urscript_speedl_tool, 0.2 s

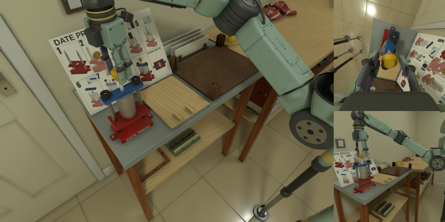R -152 323 448, 0 100 0, -80 0 60, 50. Base. Camera 575, -3 74 67, 100 4 0

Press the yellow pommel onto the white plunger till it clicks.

speedl(in_tool([0.000, 0.000, -0.002, 0.00, 0.00, 0.00]), a=5)
rq_move(148)
set_base([0.000, 0.000, 0.00])
